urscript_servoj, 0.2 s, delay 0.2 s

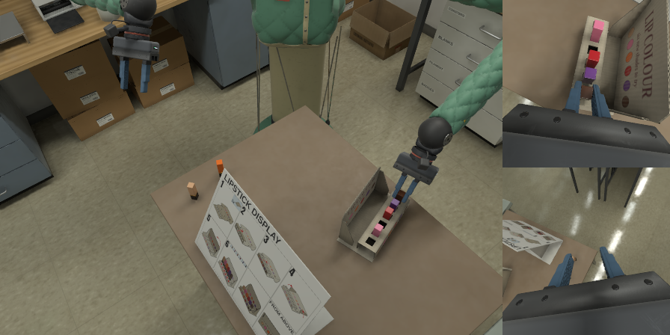R joints 106 70 -87 123 -112 83 63, 736 -382 1254, 63 -11 -77, -18 -98 0, 50. L joints 98 67 -117 109 72 -33 -159, 805 373 924, 53 -31 -79, -51 -86 0, 19. Torso joints 696. Base. Camera 1461 97 1931, -58 -15 -80, -14 99 -8
servoj([1.8522, 1.2150, -1.5256, 2.1450, -1.9474, 1.4557, 1.1071]) # right
rq_move(139) # right
servoj([1.7124, 1.1655, -2.0435, 1.9069, 1.2638, -0.5841, -2.7765]) # left
rq_move(211) # left
set_torso([0.696])
set_base([0.000, 0.000, 0.0000])

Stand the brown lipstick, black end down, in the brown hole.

servoj([1.7031, 1.1614, -2.0426, 1.9023, 1.2561, -0.5784, -2.7710]) # left
rq_move(255) # left
set_base([0.000, 0.000, 0.0004])
